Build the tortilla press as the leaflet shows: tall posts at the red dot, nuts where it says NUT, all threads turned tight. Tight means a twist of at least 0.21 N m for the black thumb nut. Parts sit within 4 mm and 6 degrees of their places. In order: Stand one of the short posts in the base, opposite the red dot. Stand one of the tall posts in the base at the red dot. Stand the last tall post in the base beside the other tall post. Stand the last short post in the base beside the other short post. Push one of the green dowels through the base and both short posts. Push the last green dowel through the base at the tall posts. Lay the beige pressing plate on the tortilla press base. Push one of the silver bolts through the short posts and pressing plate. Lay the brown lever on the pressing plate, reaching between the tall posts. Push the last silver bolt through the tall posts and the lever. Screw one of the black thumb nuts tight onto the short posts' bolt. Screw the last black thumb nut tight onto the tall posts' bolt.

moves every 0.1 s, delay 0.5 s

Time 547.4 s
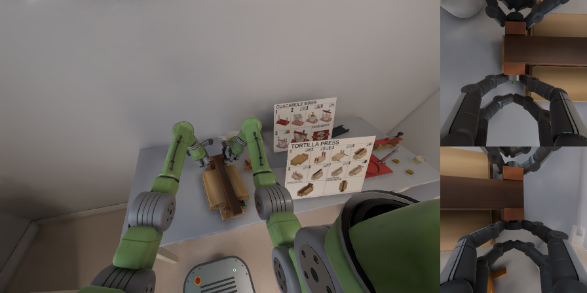C547 R509662380465594505471484594020t518482646i518518646m482505641r482495642e539615300 L478662370529595509530500405017t518516646i518483646m482495642r482505642e452607287

Rt500519492i500471487m500484492r500516491
R500499499t500516493i500474489m500487494r500513493
Rt500511496i500482493m500491496r500509496
R500499499501500500500t500504499i500493498m500497499r500503499
R500499498502500501500t500499500i500501500m500500499r500499500
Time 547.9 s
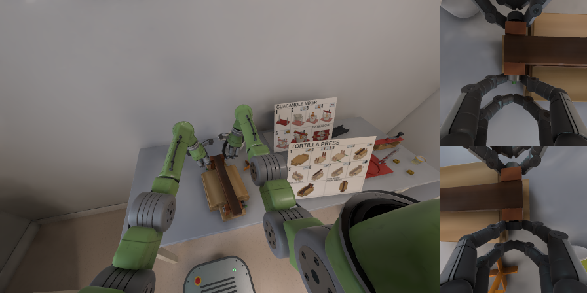C547 R509661379475594478471514594020t518483646i518519646m482506642r482495642e535600315 L479662369529595509530500405017t518516646i518483646m482495642r482505642e453607286

R500499498506500502500m500501500
R500499497512500504500t500499500i500501500m500501500r500499500
R500500496521500506500t500498500i500502500m500502500r500498500
R501500495529500509500t500494500i500505500m500508501r500492501
R501500495535500512500t500493500i500506500m500513502r500486502
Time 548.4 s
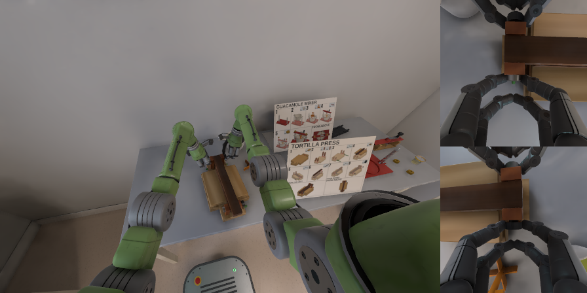C547 R509661379475594479470513595022t518482646i518520646m482507643r482494643e535601315 L479662370529595509530500405017t518516646i518483646m482495642r482505642e453607286

R501501495539500513500t500496500i500504500m500513503r500486503
R500501495539500512500i500501500m500510503r500489502
R500501496534500511500i500499500m500506502r500494502
R500501498526500508500r500496501
R500501499519500506500
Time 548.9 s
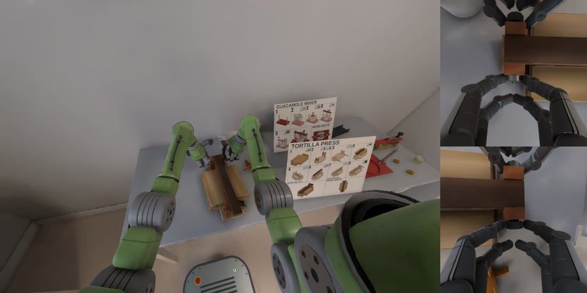C547 R509661379464593512471477593030t518477646i518524647m482511643r482489643e539614299 L478662370529595509530500405017t518516646i518483646m482495642r482505642e453607286

R500501499511500503500i500499500m500501500
Rm500501500
hold
hold
R499499499499500500500t500502500i500497500m500498500r500503500
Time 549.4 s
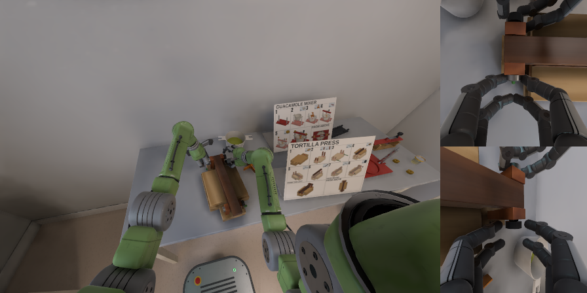C547 R509661380449563558480425564035t518475646i518526647m482524646r482476646e543634268 L478662370529595509530500405017t518516646i518483646m482495642r482505642e452607287

R499499500498500500500t500504500i500495500m500495500r500505500
R499499500494500498500t500504500i500495500
R499499500488500496500t500504500i500495500m500496500r500505500
R499498501479500494500t500504500i500495500m500495500r500505500
R499498501471500491500t500504500i500501500
R499498502464500488500t500514494i500478491m500479491r500521491
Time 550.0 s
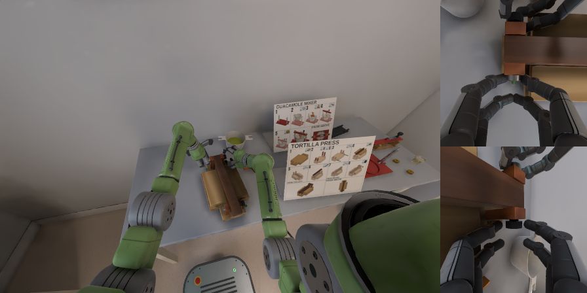C547 R509661380448559562481422559034t518475646i518525647m482524646r482476647e543636264 L478662370529595509530500405017t518516646i518483646m482495642r482505642e452607287

R499498502460500487500t500528485i500459476m500462477r500538477
R500497502462500487500t500531482i500454470m500461473r500539472
R500497501466499489500t500527486i500460476m500475484r500525484
R500497500474500492500t500526488i500462479m500477487r500523487
R500497500482500494500t500523489i500464481m500480489r500521489
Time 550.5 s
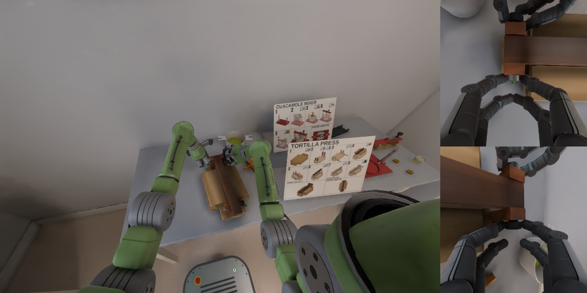C547 R509662380454578542476443579024t518480647i518520647m482518646r482483647e542629278 L478662370529595510530500405017t518516646i518483646m482495642r482505642e452607287

R500497499491500496500t500522490i500466483m500481490r500519490
Rt500521491i500468484m500483491r500517490
Rt500519492i500470486m500485492r500515492
Rt500518493i500472487m500486493r500514493
Rt500517493i500473488m500488494r500512494
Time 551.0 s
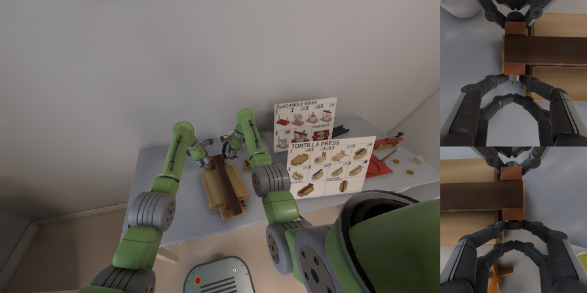C547 R509662379471595486470505595019t518483645i518518646m482505641r482495641e537603311 L479662370529595509530500405017t518516646i518483646m482495642r482505642e453607286

Rt500513495i500480492m500491496r500509496
R500499498501500501500t500505499i500493498m500497499r500503499
R500499498503500501500t500499500i500501500m500500499r500500499
R501499498507500502500i500501500m500501500r500499500
R500499497512500504500t500498499i500501499m500501499r500499499
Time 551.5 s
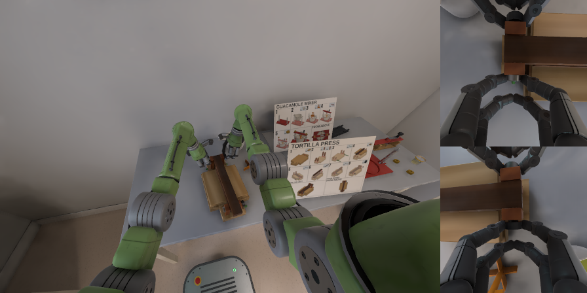C547 R509661379475594478471514595020t518482646i518518646m482506642r482495642e535599316 L479662370529595509530500405017t518516646i518483646m482495642r482505642e453607286

R500500496520500507500t500498500i500502500m500502500r500498500
R500500495528500509500t500494500i500505500m500508501r500492501
R501500495535500511500i500505500m500513503r500487503
R501500495540500513500t500497500i500503500m500513503r500486503
R500501495538500513500m500510503r500489503
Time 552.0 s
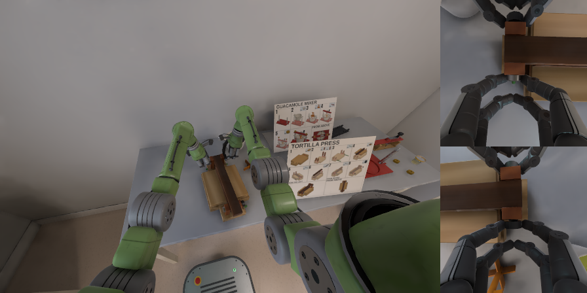C547 R510661379473595485470507595024t518480646i518521647m482507642r482493643e536601313 L479662370529595509530500405017t518516646i518483646m482495642r482505642e453607286

R500501496534500511500m500506502
R500502498527500508500r500496501
R501502498519500506500
R500501499510500503500m500501500
Rm500501500
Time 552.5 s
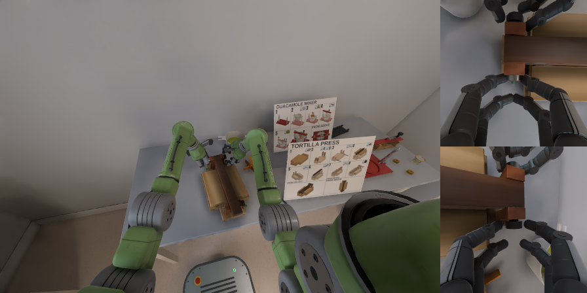C547 R509661380456582537474449582034t518475646i518525646m482520645r482480645e541623284 L478662370529595509530500405017t518516646i518483646m482495642r482505642e452607287

hold
hold
R500499498499500500500t500502500i500498500m500498500r500502500
R500499499498500500500t500504500i500495500m500496500r500504500
R499498499494500498500
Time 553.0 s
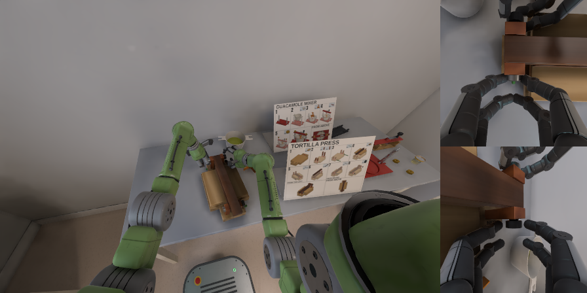C547 R509661380448559562481421559034t518475646i518525646m482524646r482475646e543634264 L478662370529595509530500405017t518516646i518483646m482495642r482505642e452607287

R499498500488500496500t500504500i500495500m500496500r500504500
R499498501480500494500t500504500i500495500m500496500r500504500
R499498502472500491500t500504500m500496500r500504500
R499498502465500489500t500506498i500489497m500490497r500510497 Lt500483493i500526488m500512494r500488494
R499498502462500487500t500522490i500468484m500470485r500530485 Lt500490496i500518493m500503498r500496498
R499498502464499488500t500534480i500453468m500457470r500543470 Lt500493497i500514495m500499500r500501500
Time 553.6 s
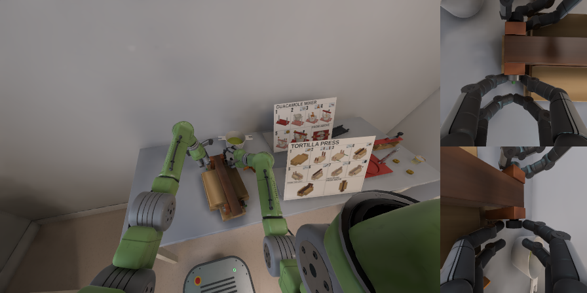C547 R509661380448562560481424562028t518478646i518522646m482522646r482478646e543633266 L478662370529595509530500405017t518516646i518483646m482495642r482505642e452607287

R499498501467499489500t500531482i500456471m500467477r500533477
R500497500473500491500t500529485i500460477m500475485r500525485 Lt500491497i500515494m500502499r500498499
R500497499480500493500t501526488i500463480m500478488r500522488 Lt500489496i500517493m500505498r500495498
R500497499489500495500t501525488m500479488r500521488 Lt500487495i500519492m500507497r500493497
R500498498496500498500t500524489i500465481m500480489r500520489
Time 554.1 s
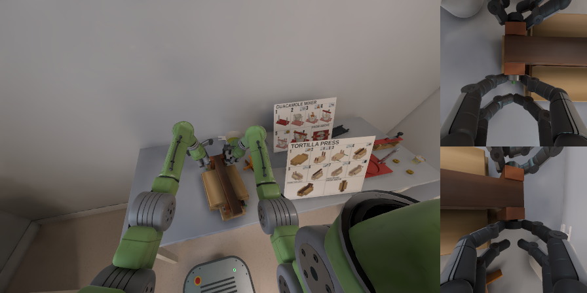C547 R509662380461590520472468591021t518481646i518518646m482509643r482491643e540618292 L478662370529595510530500405017t518516646i518483646m482494642r482506642e452607287

R500498498t500522490i500467483m500482490r500518490 Li500520492
Rt500520491i500469485m500484492r500516492 Lt500487496i500519492m500506498
Rt500519492i500470486m500486493r500515493
Rt500517494i500474489m500487494r500513494
R500499499501500500500t500508497i500488496m500494497r500506497 Lt500489496i500517494m500504499r500496499
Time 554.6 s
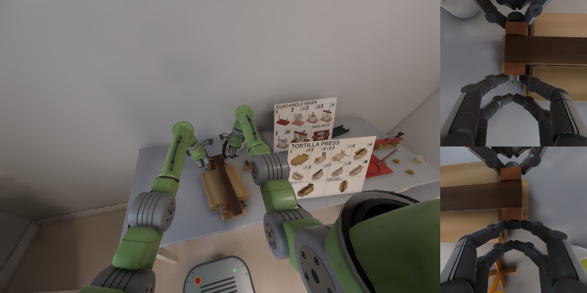C547 R509662379474594478470513594019t519483645i518518646m482505641r482495641e536598315 L479662369529595509530500405018t518517646i518483646m482494642r482506642e453607286

R500499498502500500500t500500499i500500501m500500499r500500499 Lt500490496i500516494m500502499r500497499
R500499498505500502500t500499500i500501500m500501500r500499500 Lt500491497i500515495m500501500r500498500
R500499497509500503500t500499500i500501500m500501500r500499500 Lt500492497i500514495r500499500
R500500497517500506500t500499500i500502499m500501500r500498500 Li500513495m500500501r500499500
R501500496526500509500t500497499i500503499m500503500r500497500 Lt500493497i500512496m500499500r500501500
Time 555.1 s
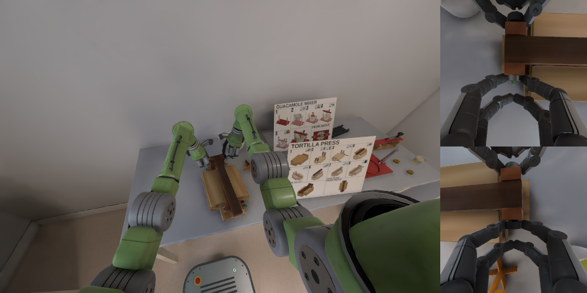C547 R509661379474594478470514594020t518482646i518518646m482505642r482495642e535598316 L479662370529595509530500405018t518517646i518483646m482494642r482506642e453607286

R501501495534500511500t500494500i500505500m500512502r500488502 Li500511496
R501500494539500513500i500504500m500514503r500486503 Lt500493498m500499500r500501500
R500500495539500513500t500498501m500513503r500487503 Li500512496
R500501496536500511500m500508502r500492502 Lt500492497i500514495m500502499r500498499
R500502497529500509500m500505501 Li500513495
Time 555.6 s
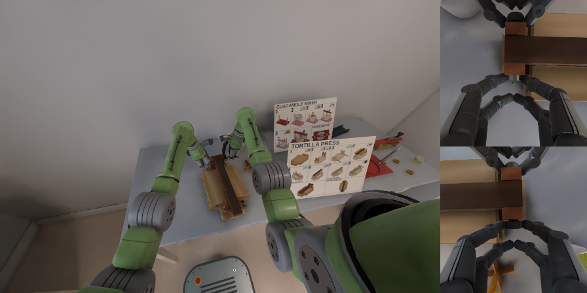C547 R509661379470595492470499595025t518480646i518521647m482507642r482492642e537604307 L479662370529595509530500405018t518517646i518483647m482493643r482507643e453607286

R501502498521500507500m500503501r500498501 Lm500501500r500499500
R501501499513501504500r500498501
R500500499
R499500499501500501500
hold
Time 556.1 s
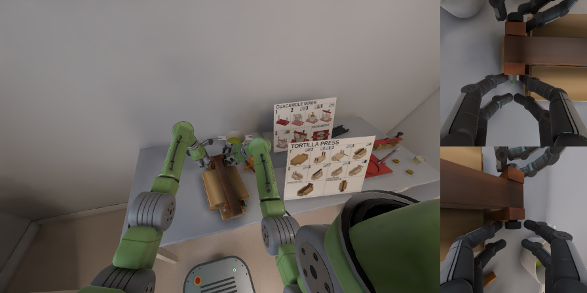C547 R509661380452573548477436574034t518475646i518525646m482522645r482478645e542627273 L478662370529595509530500405019t518517647i518483647m482492643r482508643e452607287

hold
R500499498500500499500t500501500i500499500r500501500 Li500512496
R500499498498500499500t500505500i500495500m500496500r500505500
R500498499494499498500
R500498500489499496500t500505500i500495500m500496500r500505500
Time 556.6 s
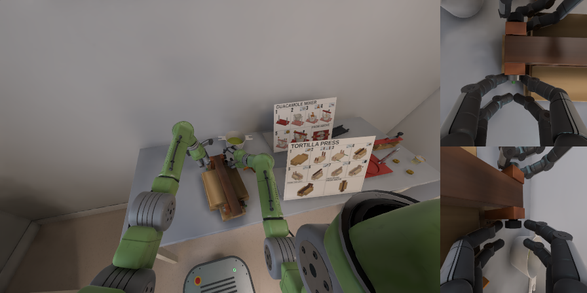C547 R509661380448558562482421559034t518475647i518525646m482525646r482475647e543632264 L478662370529595509530500405019t518517646i518483647m482492643r482507643e452607287

R499499500480500493500t500505500i500495500m500496500r500505500
R498498501471500491500m500496500
R499497502466500489500t500501500i500498500m500499500r500501500
R499498502464500487500t500515494i500478491m500480492r500520491
R499498502465500487500t500527486i500463480m500466481r500535480
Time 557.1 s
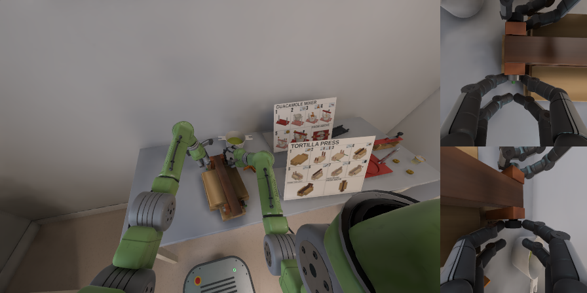C547 R509661380448563558480425563026t518479647i518521646m482522646r482479647e543631266 L478662370529595510530500405019t518517646i518483647m482492643r482507643e452607287

R499498501467500489500t500528485i500462478m500466480r500534479
R500498500472500491500t500522489i500468484m500483491r500517491
R500497500479500493500t500518491i500472487m500488494r500512494
R500497499488500495500t500516493i500474489m500490496r500510496
Ri500476490m500491496r500509496e497502513
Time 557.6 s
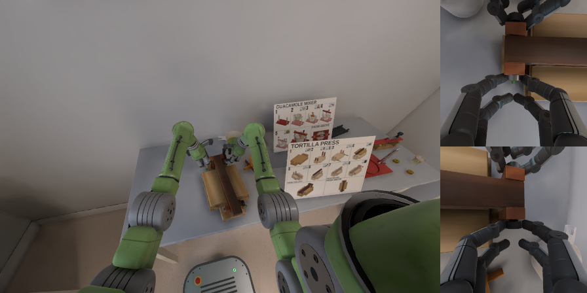C547 R509662380463592515470473592021t518482647i518519646m482510643r482491643e540616291 L478662370529595510530500405019t518517646i518483647m482492643r482507643e452607287

Rt500516494
R500498498500500500500t500515494i500477490m500492496r500508496
Ri500478491
R500499499t500514494i500479491m500493497r500507497
Rt500513495i500481493m500494498r500505498
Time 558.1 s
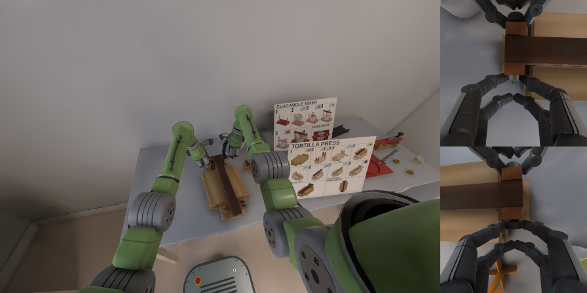C547 R510661379475594478470514594020t518483646i518519646m482506642r482495641e536597315 L479662369529595509530500405019t518517646i518483647m482492643r482507643e453607286

R500499499501500500500t500506498i500491497m500497499r500503499
R500498498502500501500t499500500i500500501m500500499r500500499
R500499498505500502500t500499500i500501500m500501500r500499500
R500499498509500503500t500499500i500501500m500501500r500499500
R500500497517500505500t500498499i500502499m500502500r500498500
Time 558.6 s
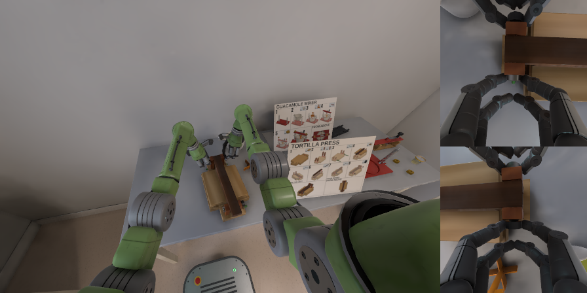C547 R509661379475594478470514594020t518483646i518519646m482507642r482495642e535597316 L479662370529595509530500405019t518517646i518482647m482492643r482507643e453607286

R501500496525500508500t500497499i500503499m500503500r500497500
R500500494533500511500t500494500i500505500m500511502r500488502
R500500494539500513500t500496500i500503500m500512503r500486503
R501501495539500513500t500498501m500512504r500487504
R501501496536500511500r500491503
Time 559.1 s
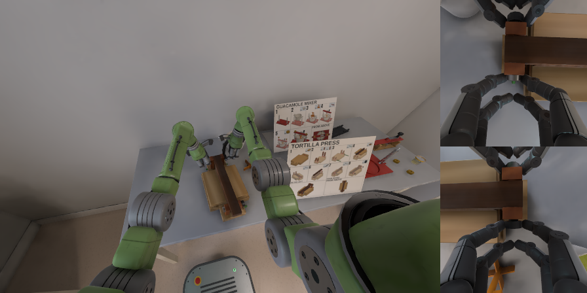C547 R510661379472595487469503595025t518480647i518521647m482508642r482493642e536601311 L479662370529595509530500405019t518517646i518482647m482492643r482507643e453607286

R500501497530500509500m500505501
R500501498522500507500r500497501
R500501499513500505500m500502500
R500501499506500502500
hold
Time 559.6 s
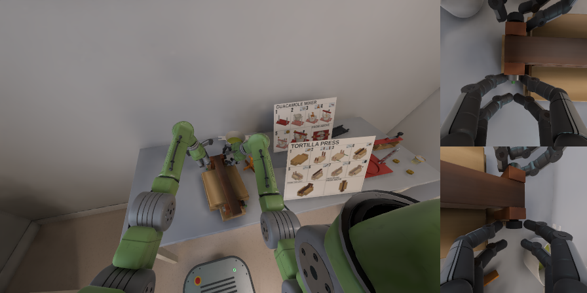C547 R509661380454577543475442578034t518475646i518525646m482521646r482479645e542623280 L478662370529595509530500405019t518517646i518482647m482492643r482507643e452607287

hold
Rt500501500r500501500
R499499499499501500500t500506500i500496500m500496500r500505500
R499498500497501500500 Lt501493498i499513496
R499498500493501499500t500506500i500496500m500496500r500505500 Li499513496
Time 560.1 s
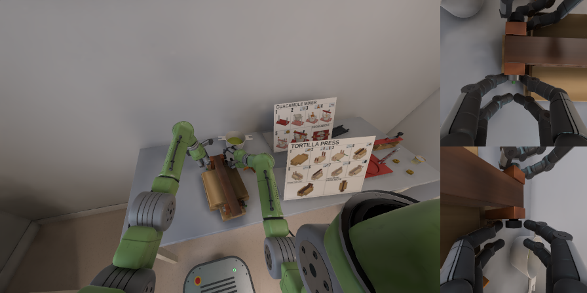C547 R509661380448559562481421558033t518475647i518525646m482525646r482476647e543632264 L478662370529595509530500405019t518517646i518482647m482492643r482507643e452607287

R499498500488500497500t500501500i500496501m500496501r500505500 Li499513496
R499498500480500494500i500496500m500496500 Li499512495m500499500r500501500
R499498501472500491500t500502499i500498500m500499500r500501500 Lt500494498i499511496
R499498502466500489500t500513495i500486494m500486494r500514494 Li499511496
R499498502464500488500t500523490i500472487m500474487r500527486 Li499511496m500499500r500501500
R499497502465500488500t500526488i500467483m500470484r500531483 Li499511496
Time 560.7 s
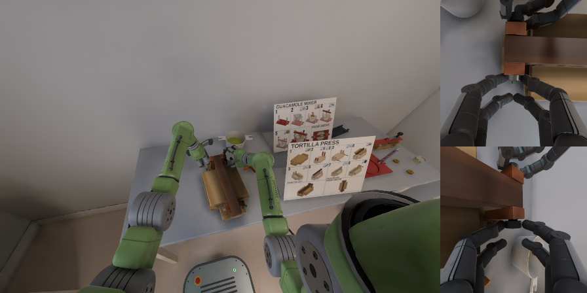C547 R509661380449562559481424563025t518480647i518521646m482521646r482480647e543631265 L478662370529595510530500405019t518517646i518482647m482492643r482507643e452607287

R499497501467500489500t500524489i500470485m500481490r500519490 Lt500493498i499512496
R500497501473500491500t501522490i500472487m500485493r500514493 Li499512495m500501500r500499500
R500497500480500493500t501520492i500475489m500488495r500511495 Li499513495
R500497499488500496500t500518493i500478491m500491497r500509496 Li499513495
R500498499495500498500t500516494i500480492m500493497r500507497
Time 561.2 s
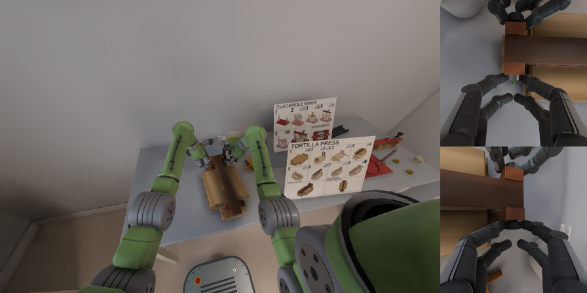C547 R509662380461590521473467590021t518482646i518519646m482508642r482494642e540616291 L478662370529595510530500405019t518517647i518482647m482491643r482508643e452607287

R500498498t500514495i500482494m500495498r500505498 Li499512496
Rt500512495i500485495m500498499r500502499 Lt500494498i499511496m500499500r500501500
Rt500510496i500488496m500500501r500501500 Lt500495498i499510496r500502501
Rt500505498i500494498m500499500r500501500 Li499510496m500498501
R500499499501500501500t500499500i500499500m500499500r500501500 Li499510496
